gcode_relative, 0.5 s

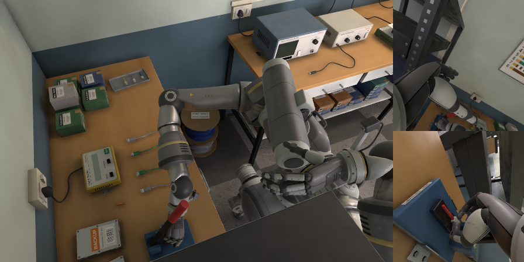R 671 84 42, 50 -3 -86, 5 100 0, 3, tips 15 27 90, 15 47 92, 5 38 52, -9 35 47, -18 35 43. L 437 167 546, 54 -79 -30, -83 -55 -7, 81, tips 13 10 103, 18 -89 104, 3 -89 105, -11 -90 102, -24 -88 86. Camera 690 371 1004, -22 -57 -79, -93 36 1

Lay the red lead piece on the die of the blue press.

T1 G91 G1 X1.3 Y0.0 Z-2.7 A0.1 B0.2 C-0.3 S0.0
T1 M100 (thumb) -0.8 -5.9 2.7
T1 M100 (index) -0.8 5.2 3.1
